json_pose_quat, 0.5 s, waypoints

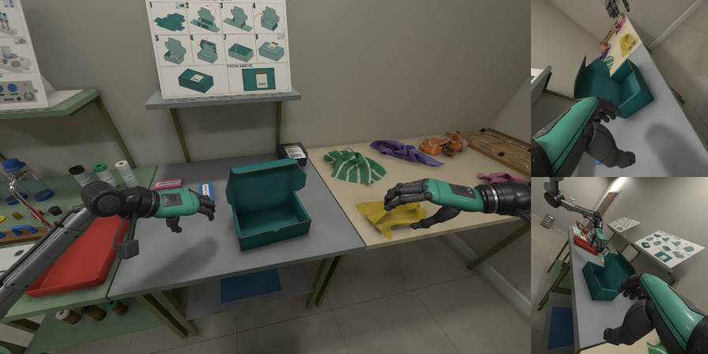R 428 -307 188, 16 46 -88, 26 84 48, 70, tips 15 4 124, 21 89 125, 4 89 125, -13 90 122, -27 92 108. L 410 223 134, 26 4 -96, -50 86 -10, 71, tips 15 -4 125, 21 -90 126, 4 -90 125, -13 -91 122, -28 -92 108. Base. Head 4 38. Camera 99 8 560, 77 6 -63, 7 -100 0
{"right": {"position": [0.428, -0.307, 0.188], "rotation": [0.045, 0.148, 0.957, 0.246], "gripper": 0.070, "thumb": [0.015, 0.004, 0.124], "index": [0.021, 0.089, 0.125], "middle": [0.004, 0.089, 0.125], "ring": [-0.013, 0.090, 0.122], "little": [-0.027, 0.092, 0.108]}, "left": {"position": [0.410, 0.223, 0.134], "rotation": [0.134, -0.266, 0.955, -0.015], "gripper": 0.071, "thumb": [0.015, -0.004, 0.125], "index": [0.021, -0.090, 0.126], "middle": [0.004, -0.090, 0.125], "ring": [-0.013, -0.091, 0.122], "little": [-0.028, -0.092, 0.108]}, "base": [0.000, 0.000, 0.000], "head": [0.071, 0.656]}

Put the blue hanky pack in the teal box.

{"right": {"position": [0.428, -0.308, 0.188], "rotation": [0.047, 0.148, 0.957, 0.246]}, "left": {"position": [0.412, 0.222, 0.134], "thumb": [0.015, -0.003, 0.125], "little": [-0.028, -0.093, 0.108]}, "base": [-0.015, 0.077, -0.147]}
